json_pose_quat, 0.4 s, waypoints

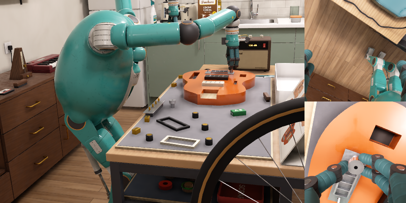R 584 13 947, 1 0 -100, 26 -97 0, 14, tips 0 -17 145, 12 13 146, -12 14 146. L 289 452 1055, 0 0 -100, 34 -94 0, 126, tips 0 75 145, 12 -74 147, -12 -74 147. Base. Camera 468 -1771 1324, -14 95 -29, 99 13 -4
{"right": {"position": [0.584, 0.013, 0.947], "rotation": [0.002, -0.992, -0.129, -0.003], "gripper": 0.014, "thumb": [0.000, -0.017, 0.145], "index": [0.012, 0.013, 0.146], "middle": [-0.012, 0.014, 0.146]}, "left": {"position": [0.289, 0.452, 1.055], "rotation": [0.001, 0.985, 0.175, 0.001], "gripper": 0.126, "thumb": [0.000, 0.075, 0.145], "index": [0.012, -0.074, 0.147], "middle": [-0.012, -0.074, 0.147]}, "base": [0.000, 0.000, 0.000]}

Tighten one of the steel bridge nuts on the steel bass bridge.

{"right": {"position": [0.585, 0.013, 0.947], "rotation": [0.001, -0.989, 0.150, -0.004], "gripper": 0.019, "thumb": [0.000, -0.020, 0.145], "index": [0.012, 0.017, 0.146], "middle": [-0.012, 0.017, 0.146]}, "left": {"rotation": [0.001, 0.985, 0.174, 0.001]}}
